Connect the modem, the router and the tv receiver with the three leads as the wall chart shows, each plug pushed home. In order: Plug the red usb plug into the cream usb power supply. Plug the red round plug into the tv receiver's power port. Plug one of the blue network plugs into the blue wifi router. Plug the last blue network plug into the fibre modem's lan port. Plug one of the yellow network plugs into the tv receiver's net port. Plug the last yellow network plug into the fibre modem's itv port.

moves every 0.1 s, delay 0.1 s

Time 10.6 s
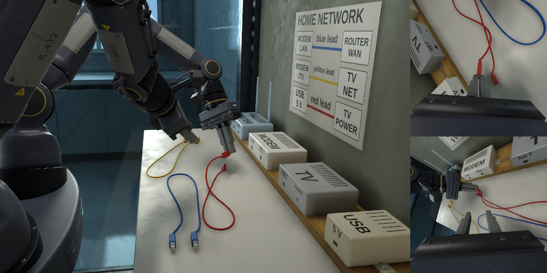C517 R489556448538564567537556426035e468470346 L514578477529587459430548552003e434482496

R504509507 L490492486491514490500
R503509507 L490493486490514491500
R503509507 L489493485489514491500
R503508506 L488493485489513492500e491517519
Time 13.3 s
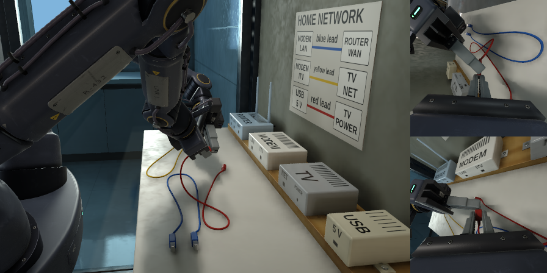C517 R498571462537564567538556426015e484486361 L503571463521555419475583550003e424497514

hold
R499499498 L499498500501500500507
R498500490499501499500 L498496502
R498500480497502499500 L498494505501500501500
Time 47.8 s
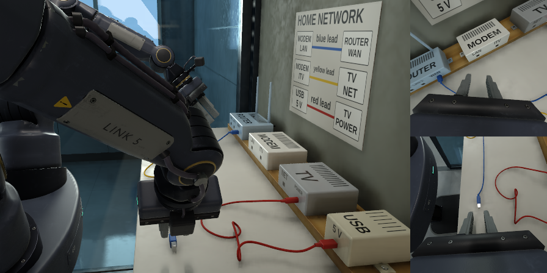C517 R485577378488581558598500520024e453487291 L503561506566574489460522411035e396482508

L484490449506519497500e485496496
L485490450505519496500e486499499
L485491450505519496500e489500499
L485492450505519495500e491500499
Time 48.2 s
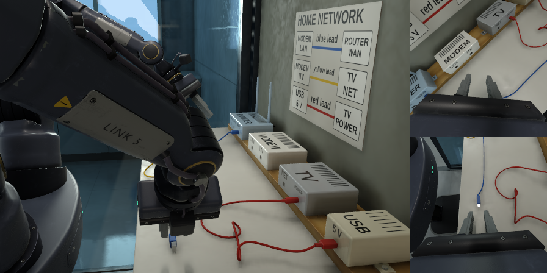C517 R485577378488581558598500520024e453487291 L497557486565573477439531427035e390479506

L485492450504519495500
L485493449504519495500
L485493448504519494500
L486494448503519494500
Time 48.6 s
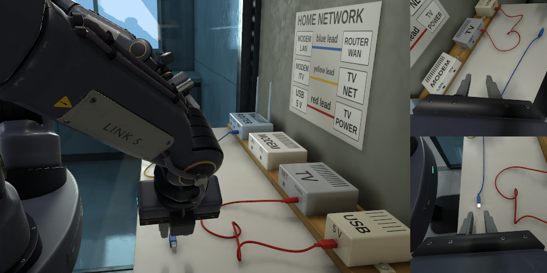C517 R485577378488581558598500520024e453487291 L491555465562570466425541448035e387479505

L486494450502519494500
L486494451502518494500e509508509
L487495454502517494500e511507508
L488496458501516494500e514506507
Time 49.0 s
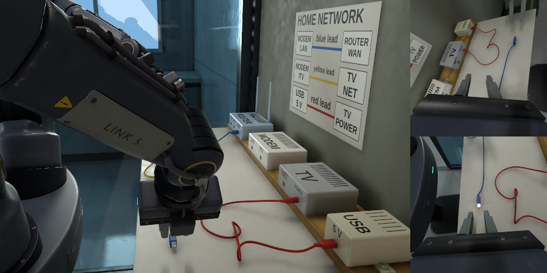C517 R485577378488581558598500520024e453487291 L486552444557567453418549470035e389480507

L490496465500513495500e514504505
L491497470500511496500e514503504
L492498476500509497500
L495498485500505498500
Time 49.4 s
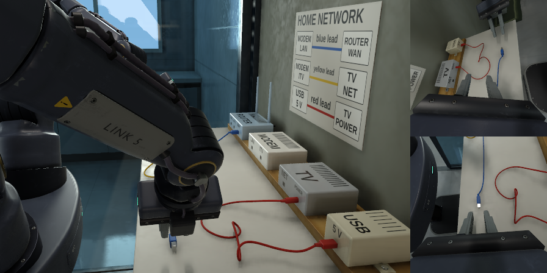C517 R485577378488581558598500520024e453487291 L482551430552564443418555486035e395481508

hold
hold
hold
hold
hold
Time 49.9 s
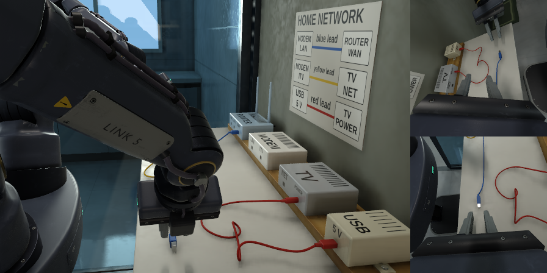C517 R485577378488581558598500520024e453487291 L481551428551563442418556488035e397481508

L499500501
hold
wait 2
R498507506
R497515513
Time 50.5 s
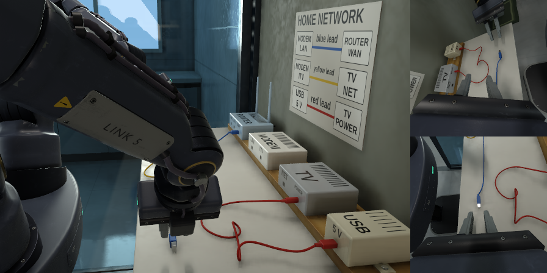C517 R485577378488581558598500520024e453487291 L481551428551563442418556488035e397482508

R496520516 L500500500
R497519514
R497517511
R498516508
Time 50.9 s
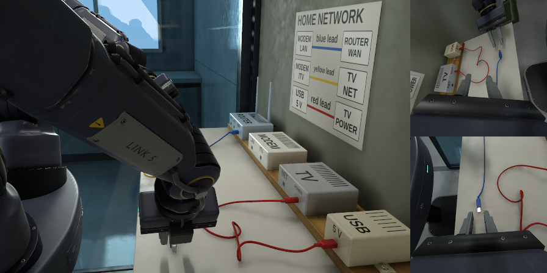C517 R484584383488581558598500520024e461490294 L482551428551563442418556488035e397482508

R498513505
R499510503
R499505501
hold
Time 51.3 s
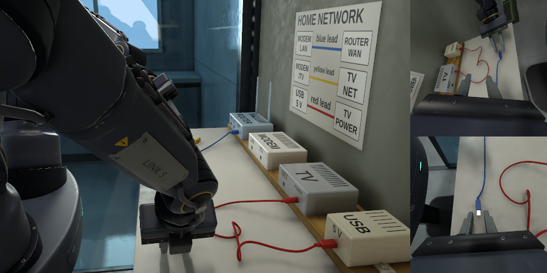C517 R484590386488581558598500520024e467493296 L482551428551563442418556488035e397482508

hold
R499499499500500499476
hold
R499500500
hold
